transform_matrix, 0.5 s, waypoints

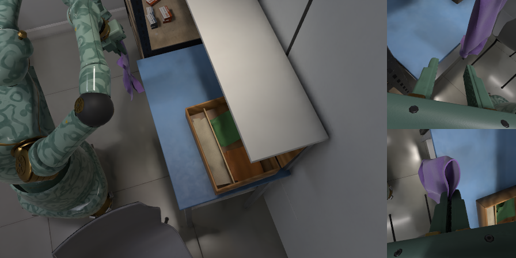R 517 6 254, 33 -3 -95, 94 -10 33, 3. L 514 136 162, 31 -74 -60, -92 -40 2, 37. Base. Camera 437 -703 1144, 18 35 -92, 89 -45 0
right matrix: 0.100 0.940 0.325 0.517 0.995 -0.096 -0.031 0.006 0.002 0.327 -0.945 0.254; gripper: 0.003
left matrix: 0.250 -0.918 0.307 0.514 -0.548 -0.395 -0.737 0.136 0.799 0.016 -0.602 0.162; gripper: 0.037
base: 0.000 0.000 0.000

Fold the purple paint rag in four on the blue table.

right matrix: 0.101 0.947 0.305 0.505 0.995 -0.098 -0.026 0.008 0.005 0.306 -0.952 0.267; gripper: 0.000
left matrix: 0.124 -0.976 0.177 0.508 -0.526 -0.216 -0.822 0.113 0.841 0.009 -0.541 0.149; gripper: 0.042
